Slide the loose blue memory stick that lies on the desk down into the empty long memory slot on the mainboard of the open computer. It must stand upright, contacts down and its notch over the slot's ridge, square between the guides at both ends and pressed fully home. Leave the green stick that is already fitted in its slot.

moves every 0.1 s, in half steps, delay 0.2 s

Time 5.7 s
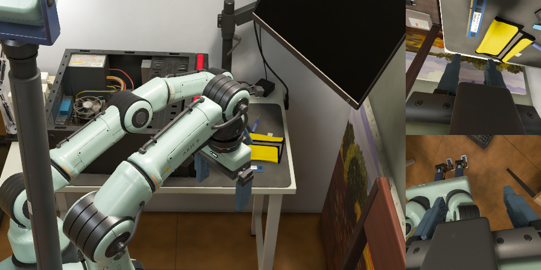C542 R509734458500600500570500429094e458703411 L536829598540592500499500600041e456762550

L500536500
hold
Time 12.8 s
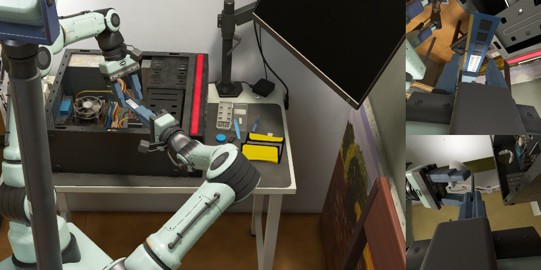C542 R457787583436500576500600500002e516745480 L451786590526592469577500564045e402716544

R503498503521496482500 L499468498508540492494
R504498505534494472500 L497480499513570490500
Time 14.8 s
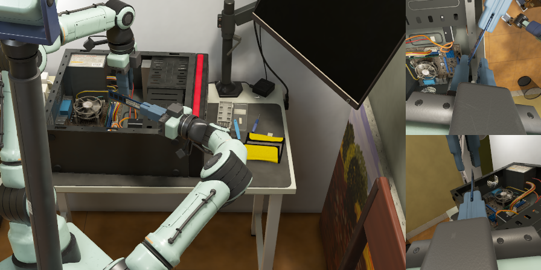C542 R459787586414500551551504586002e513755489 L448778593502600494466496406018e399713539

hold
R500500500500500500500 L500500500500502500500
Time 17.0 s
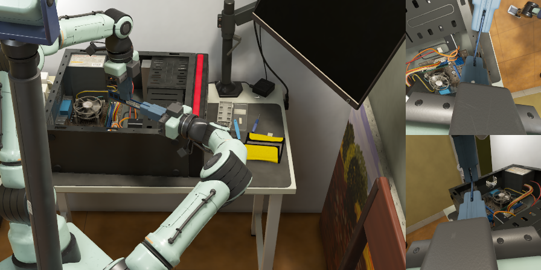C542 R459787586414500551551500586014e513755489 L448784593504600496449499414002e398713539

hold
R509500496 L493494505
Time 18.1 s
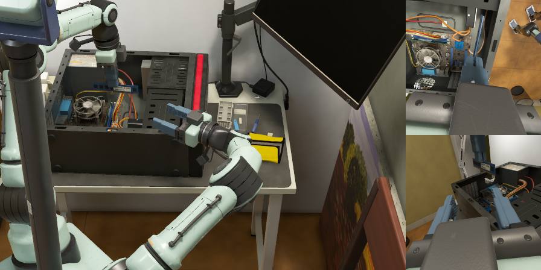C542 R475787577414500550550500586060e519752482 L437785610505600499504499400002e399717545

L474532570501400502500e514536542
L475534569501398502500e514540542
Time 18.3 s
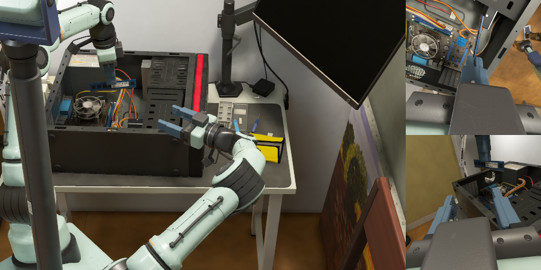C542 R476787577414500550550500586060e519752481 L435787615505600500526499403002e399719547

L475538568501398502500e516542541
L474546566502398499500
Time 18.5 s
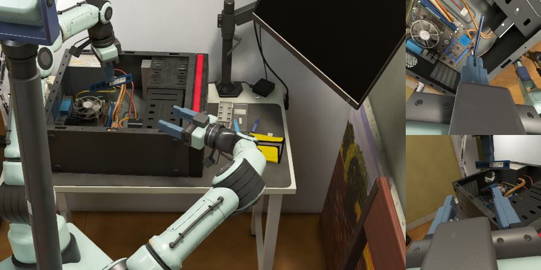C542 R477787576414500550550500586060e520752481 L432790622504600502558499419002e401723552

L476556565502400499500
L477570562502400499500
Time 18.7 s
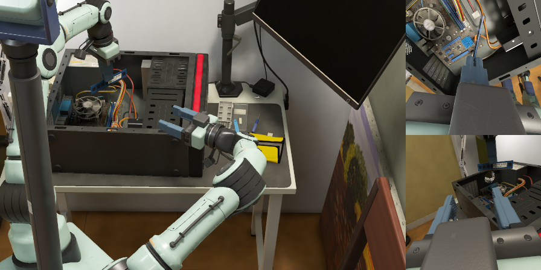C542 R477787576414500550550500586060e520752481 L430794628503600503579500439002e403727556

L480590561500412500500
L484614553500434500500
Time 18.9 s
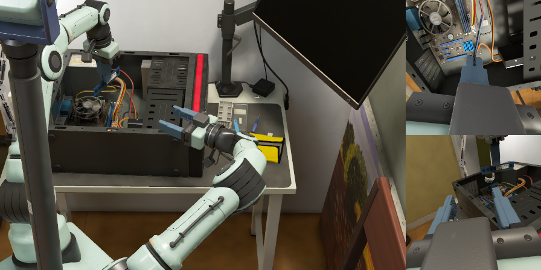C542 R477787576414500550550500586060e520752481 L428798632502600504591500458002e403729557

L490626543501460502500
L496628530
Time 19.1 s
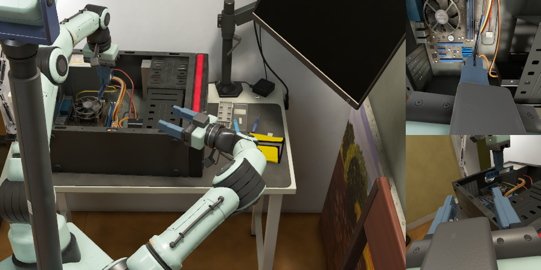C542 R477787576414500550550500586060e520752481 L426808638501600504599500487002e407738564

L498612520
R502500499 L499594513502498499500
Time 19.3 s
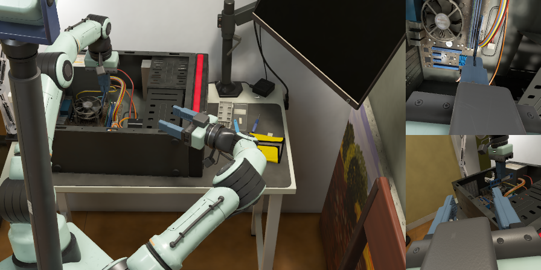C542 R477787576414500550550500586060e520752481 L426819641500600504600500495002e408744567

L502572510
L501552506
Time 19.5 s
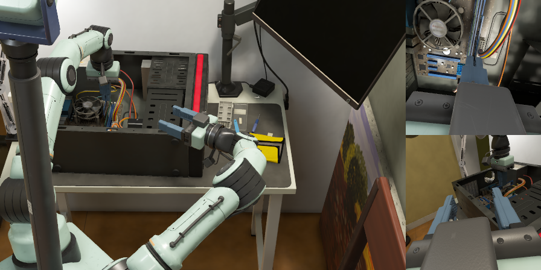C542 R477787576414500550550500586060e520752481 L426828642500600505600500495002e409749569

L502534504
hold
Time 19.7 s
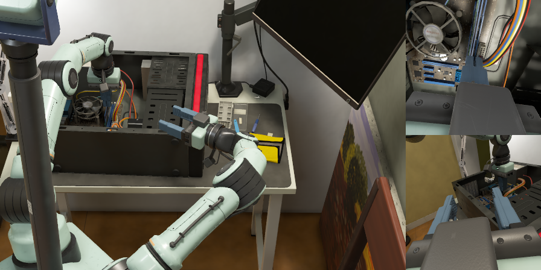C542 R477787576414500550550500586060e520752481 L426833643500600505600500496002e409752570

hold
L500500500
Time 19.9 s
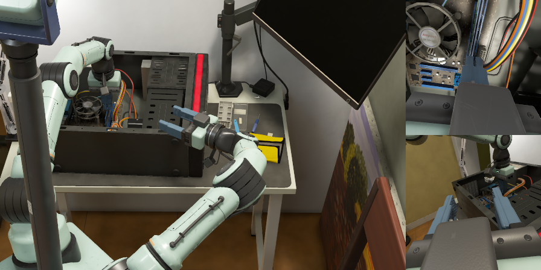C542 R477787576414500550550500586060e520752481 L426835643500600505600500496002e409752570

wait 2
L503506512502500499500
L505512522504500498500
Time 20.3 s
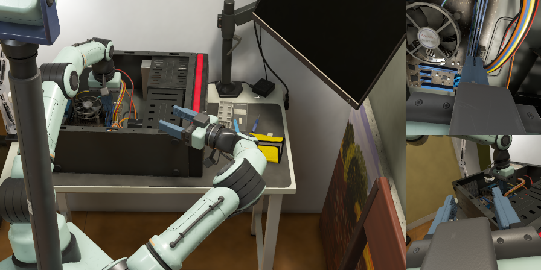C542 R477787576414500550550500586060e520752481 L426835643500600505600500495002e409753571

L506518528
L506522524504500498500
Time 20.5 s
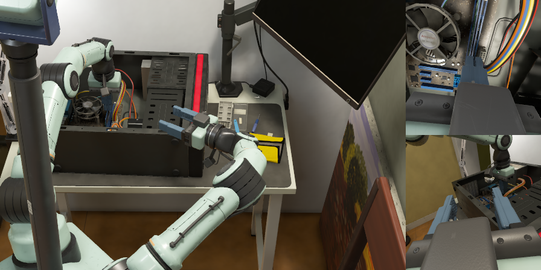C542 R477787576414500550550500586060e520752481 L426835644500600506600500495002e409753571

L503520516
L501520508
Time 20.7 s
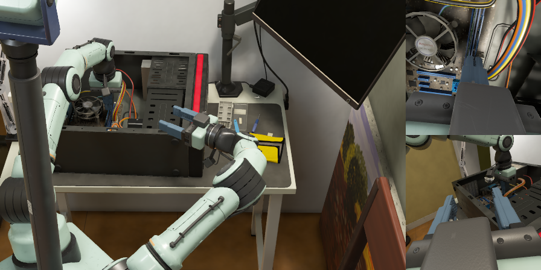C542 R477787576414500550550500586060e520752481 L426837646501600507600499495002e410756572

L499518503
L500518500
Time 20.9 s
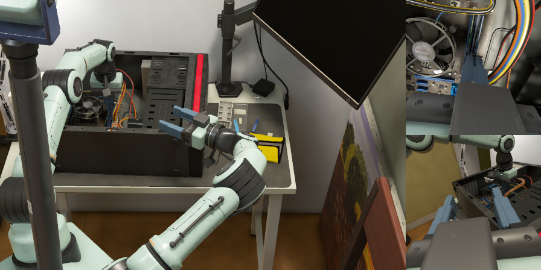C542 R477787576414500550550500586060e520752481 L427839647501600507600499495002e410759573

L500516500
L500514500
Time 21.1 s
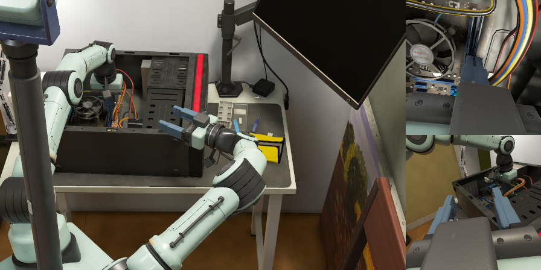C542 R477787576414500550550500586060e520752481 L427840648501600508600499495002e410761573

L500512500
L500508500
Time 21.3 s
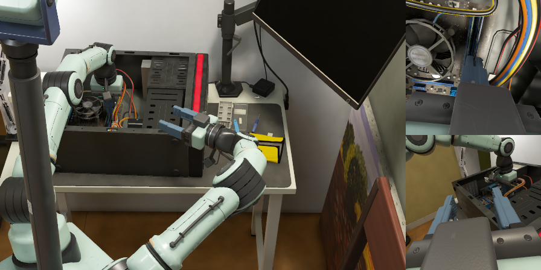C542 R477787576414500550550500586060e520752481 L427842648501600507600499495002e410761573

L500508500
L500506500
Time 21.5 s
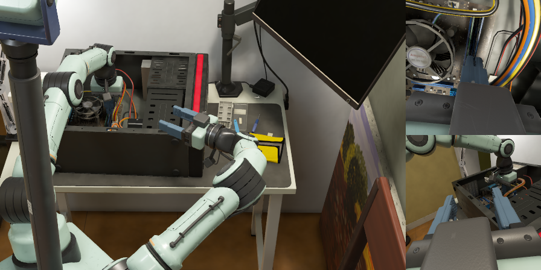C542 R477787576414500550550500586060e520752481 L427842648501600508600499495002e410762573

hold
hold
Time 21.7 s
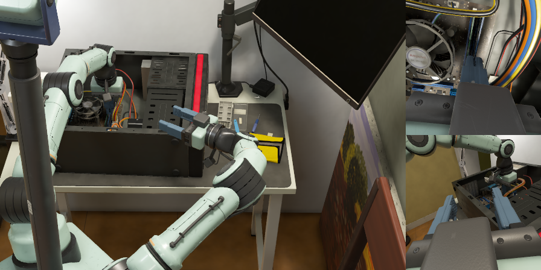C542 R477787576414500550550500586060e520752481 L427843648501600507600499495002e410762573

L500506500498500501500
L502504499
L502504499499500503500
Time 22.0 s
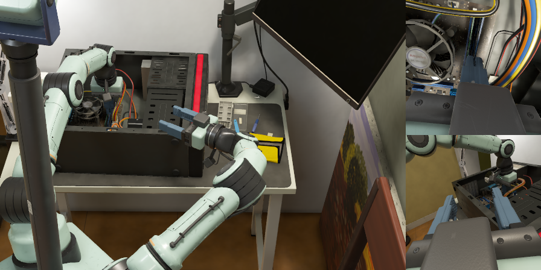C542 R477787576414500550550500586060e520752481 L427843648501600507600499496002e410762573

hold
hold
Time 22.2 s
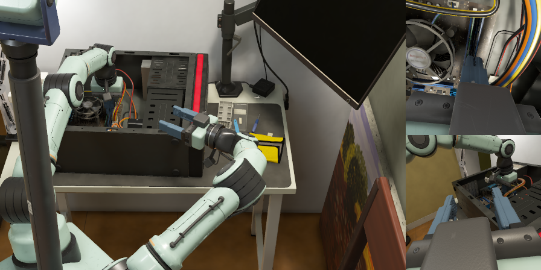C542 R477787576414500550550500586060e520752481 L427843648501600506600499496002e411763574

hold
L498498501505500496500
